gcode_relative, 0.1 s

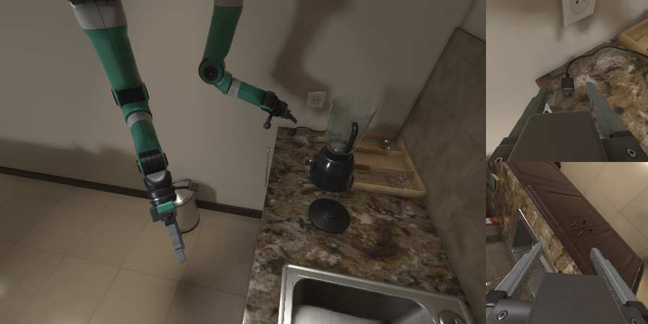R 261 -283 338, 64 -21 -74, -70 26 -67, 80. L 37 440 330, -9 74 -67, 99 12 0, 61. Base. Camera 591 -357 922, -55 50 -68, 68 73 -1

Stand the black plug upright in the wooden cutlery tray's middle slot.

T2 G91 G1 X-1.4 Y8.6 Z-17.1 A0.1 B0.1 C-0.6 S58.0
